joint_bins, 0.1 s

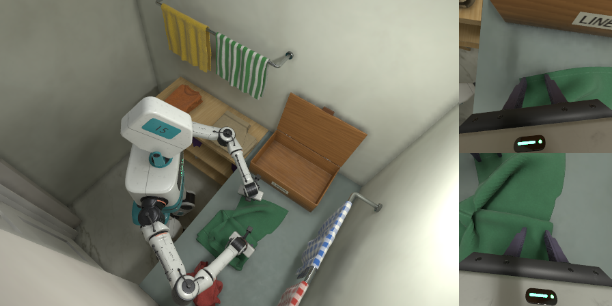R joints 98 62 -122 109 -95 43 1, 479 -253 826, 26 27 -93, 72 -69 0, 49. L joints 81 -2 -99 65 76 -90 140, 504 7 817, 9 24 -97, 94 -34 0, 49. Torso joints 356. Base. Camera 319 -586 2303, 4 51 -86, 100 0 5

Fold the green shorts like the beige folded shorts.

128 128 128 127 128 128 128 97 128 128 128 128 128 128 128 97 128 128 128 128
